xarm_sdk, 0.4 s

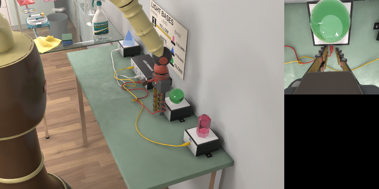R 700 11 44, 1 0 -100, 31 -95 0, 28. Base. Camera 505 -1249 1026, 7 81 -58, 100 -8 1
arm.set_servo_cartesian([699.5, 11.0, 43.6, 179.9, -0.4, 17.9])
arm.set_gripper_position(180)
base.move(0.0, 0.0, 0.0)

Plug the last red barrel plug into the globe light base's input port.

arm.set_servo_cartesian([672.2, 2.7, 100.2, 179.9, -0.4, 17.9])
base.move(0.1, 0.0, 0.0)
